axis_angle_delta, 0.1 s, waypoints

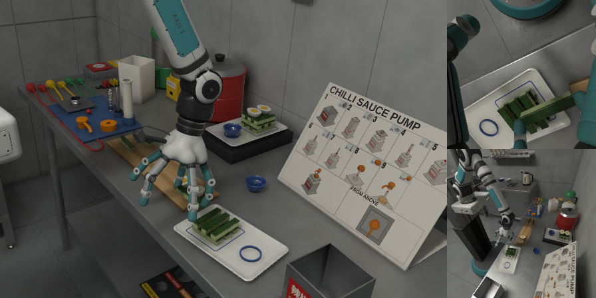R 436 -168 108, -31 0 -95, 95 1 -31, 136, tips 0 -77 148, 97 -32 140, 46 60 147, -46 59 147, -97 -32 141. Camera -75 -787 672, 64 60 -48, 70 -71 5

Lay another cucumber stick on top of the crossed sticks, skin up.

position: -0.7 -5.8 -0.5; rotation: -0.62 -0.17 -0.77 0.9; gripper: 13.3; thumb: 0.0 0.0 0.0; index: 0.0 0.0 0.0; middle: -0.3 -0.1 0.0; ring: 0.3 -0.1 0.0; little: 0.0 0.0 0.0
